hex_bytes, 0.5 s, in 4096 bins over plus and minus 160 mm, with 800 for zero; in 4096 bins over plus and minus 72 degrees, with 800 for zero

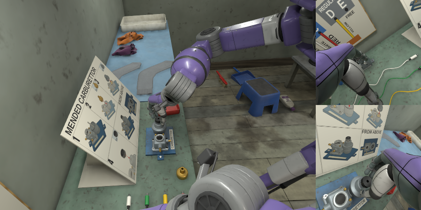R -28 522 531, 0 100 0, -56 0 83, 34, tips 15 22 124, 23 72 126, 6 71 126, -10 40 66. L -40 423 110, 0 100 0, 100 0 2, 96, tips 15 12 123, 21 -106 124, 4 -106 125, -13 -107 122. Camera 623, -4 65 76, 100 6 0

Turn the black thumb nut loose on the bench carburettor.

801800800800800800C91802851800800793801800793801800800800800800800800800800000800800800800800800800800800800800800
